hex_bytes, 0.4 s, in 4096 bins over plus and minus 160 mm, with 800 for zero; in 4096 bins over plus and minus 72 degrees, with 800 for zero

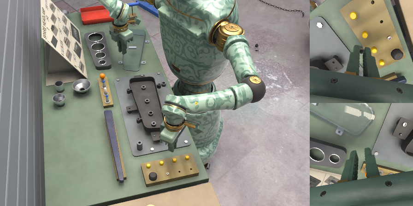R -147 953 1260, 0 100 1, 70 1 -72, 15. L 68 987 731, 0 100 -1, -50 -1 -86, 9. Base. Camera 1083, 0 72 69, 100 0 0

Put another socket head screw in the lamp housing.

84DC479898077F6574DDE4F958587280180943DFF9800800800
